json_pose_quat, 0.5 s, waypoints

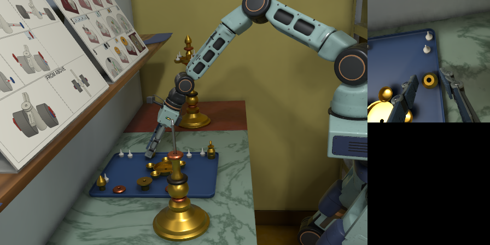R 713 19 40, 48 19 -86, 36 -93 0, 51. Base. Camera 110 1185 630, 34 -87 -36, -94 -34 -7
{"arm": {"position": [0.713, 0.019, 0.040], "rotation": [0.050, -0.947, -0.179, -0.261], "gripper": 0.051}, "base": [0.000, 0.000, 0.000]}

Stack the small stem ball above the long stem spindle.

{"arm": {"position": [0.713, 0.020, 0.040], "gripper": 0.011}}
